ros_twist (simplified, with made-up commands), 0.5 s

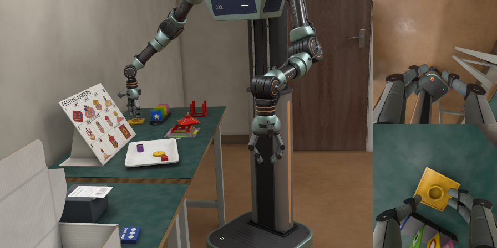R 194 -660 47, 0 1 -100, -28 -96 -1, 51, tips 0 -35 146, 12 33 147, -12 33 147. L 461 393 95, 1 0 -100, 68 -74 0, 26, tips 0 22 146, 12 -20 146, -12 -20 146. Base. Camera 1536 1177 583, -66 -71 -26, -72 70 -7

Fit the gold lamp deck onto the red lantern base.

right_twist: {linear: {x: 0.001, y: 0.002, z: -0.038}, angular: {x: -0.02, y: 0.00, z: -0.02}}
right_gripper: {position: 0.033}
right_thumb: {thumb_x: 0.000, thumb_y: 0.016, thumb_z: 0.000}
right_index: {index_x: 0.000, index_y: -0.015, index_z: 0.000}
right_middle: {middle_x: 0.000, middle_y: -0.017, middle_z: 0.000}
left_twist: {linear: {x: 0.000, y: 0.000, z: 0.000}, angular: {x: 0.00, y: 0.00, z: 0.00}}
left_gripper: {position: 0.026}
left_thumb: {thumb_x: 0.000, thumb_y: 0.000, thumb_z: 0.000}
left_index: {index_x: 0.000, index_y: 0.000, index_z: 0.000}
left_middle: {middle_x: 0.000, middle_y: 0.000, middle_z: 0.000}
cmd_vel: {linear: {x: 0.000, y: 0.000}, angular: {z: 0.000}}
